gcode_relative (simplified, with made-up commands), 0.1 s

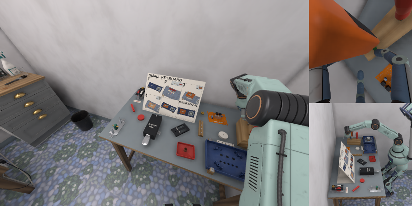R 516 -395 127, -15 -56 -81, 23 78 -58, 74, tips 0 -45 147, 39 24 146, -39 23 146. Base. Camera 60 211 617, 75 0 -66, 0 -100 0

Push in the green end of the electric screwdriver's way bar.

G91 G1 X0.0 Y0.0 Z0.0 A0.0 B0.0 C0.0 S74.1
